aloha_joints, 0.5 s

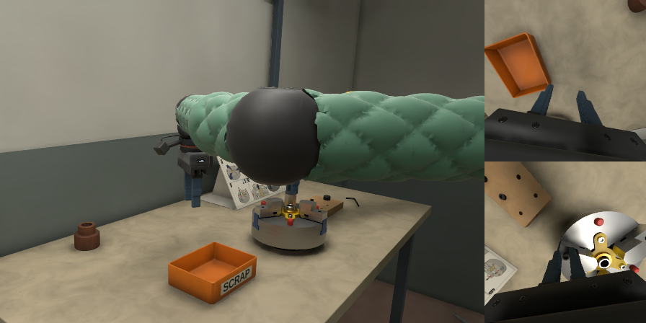R joints 78 26 -79 100 -101 97 12, 758 13 128, 0 0 -100, -87 49 0, 16. L joints 91 52 -93 92 90 -87 101, 850 350 152, 0 0 -100, 87 -50 0, 46. Torso joints 688. Base. Camera 208 1048 451, 57 -80 -21, -81 -59 5
[1.587, 0.903, -1.626, 1.611, 1.573, -1.522, 1.756, 0.42, 1.355, 0.460, -1.378, 1.754, -1.755, 1.697, 0.205, 0.15, 0.688, 0.000, 0.000, 0.000]

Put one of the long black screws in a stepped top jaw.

[1.586, 0.903, -1.626, 1.610, 1.574, -1.521, 1.756, 0.42, 1.399, 0.465, -1.431, 1.739, -1.721, 1.655, -0.885, 0.15, 0.688, 0.000, 0.000, 0.000]
